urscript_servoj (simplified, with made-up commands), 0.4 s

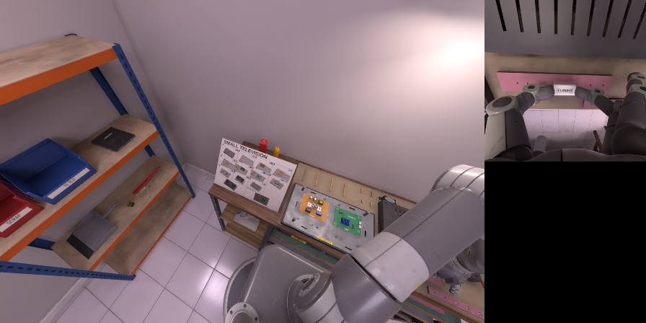R joints 24 59 -37 95 35 48 -8, 426 -460 893, 0 -4 -100, 2 -100 4, 34, tips 0 -30 158, 30 115 165, 0 27 160, -30 111 167. Torso joints 879. Base. Head 28 52. Camera 7 191 1742, 54 29 -79, 47 -88 0
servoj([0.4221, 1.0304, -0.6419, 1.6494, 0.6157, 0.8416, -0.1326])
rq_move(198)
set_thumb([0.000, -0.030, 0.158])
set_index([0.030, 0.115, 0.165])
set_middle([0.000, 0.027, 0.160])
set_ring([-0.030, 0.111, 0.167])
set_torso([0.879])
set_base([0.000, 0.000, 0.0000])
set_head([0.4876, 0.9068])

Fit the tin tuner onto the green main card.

servoj([0.2686, 0.9021, -0.6961, 1.7692, 0.5620, 0.8648, -0.0443])
rq_move(223)
set_thumb([0.000, -0.028, 0.157])
set_index([0.030, 0.113, 0.166])
set_middle([0.000, 0.024, 0.159])
set_head([0.4853, 0.9066])
